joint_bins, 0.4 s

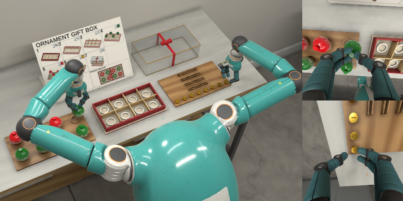R joints 129 124 -105 114 100 -83 15, 373 -501 50, 2 0 -100, 100 -1 2, 23, tips 0 -21 145, 12 20 146, -12 19 146. L joints 118 77 -72 108 -77 95 -31, 493 227 105, 1 3 -100, 0 -100 -3, 4, tips 0 12 145, 12 -9 146, -12 -10 146. Torso joints 360. Base. Camera -585 524 1543, 53 -33 -79, -47 -88 5

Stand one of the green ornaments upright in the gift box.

128 128 128 128 128 128 128 46 128 128 128 128 128 128 128 128 128 146 84 126 116 132 133 164 0 128 128 128 128 128 128 128 128 128 128 128 128 128
